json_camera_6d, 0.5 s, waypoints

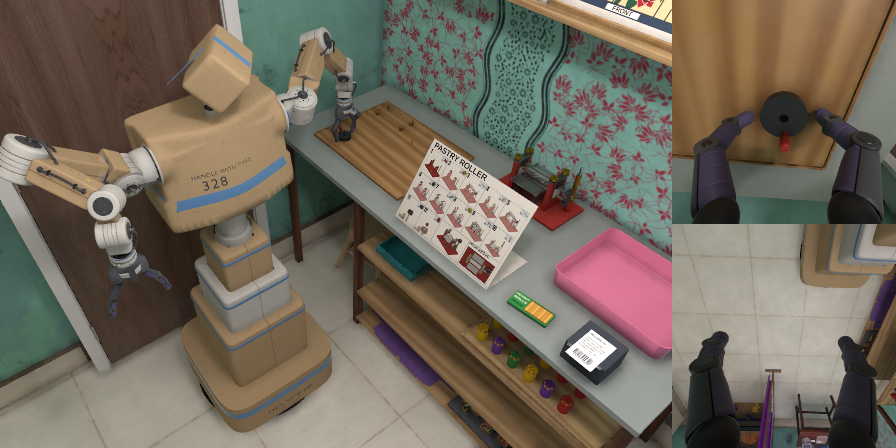R -495 189 1424, 2 72 69, 81 -42 42, 126, tips 0 -74 146, 0 74 147. L 34 -365 2281, 2 72 70, -69 51 -51, 71, tips 0 44 146, 0 -44 147. Base. Camera 1345, -2 -72 -69
{"right": {"position": [-0.495, 0.189, 1.424], "rotation": [-0.592, -0.553, 0.586, 0.806, -0.420, 0.418], "gripper": 0.126, "thumb": [0.000, -0.074, 0.146], "index": [0.000, 0.074, 0.147]}, "left": {"position": [0.034, -0.365, 2.281], "rotation": [0.722, 0.473, -0.504, -0.691, 0.510, -0.511], "gripper": 0.071, "thumb": [0.000, 0.044, 0.146], "index": [0.000, -0.044, 0.147]}, "base": [0.000, 0.000, 0.000]}

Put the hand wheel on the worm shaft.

{"right": {"position": [-0.495, 0.189, 1.424], "rotation": [-0.592, -0.553, 0.586, 0.806, -0.420, 0.418], "gripper": 0.126, "thumb": [0.000, -0.074, 0.146], "index": [0.000, 0.074, 0.147]}, "left": {"position": [0.034, -0.364, 2.282], "rotation": [0.722, 0.475, -0.503, -0.691, 0.511, -0.511], "gripper": 0.048, "thumb": [0.000, 0.032, 0.146], "index": [0.000, -0.031, 0.147]}, "base": [0.000, 0.000, 0.000]}
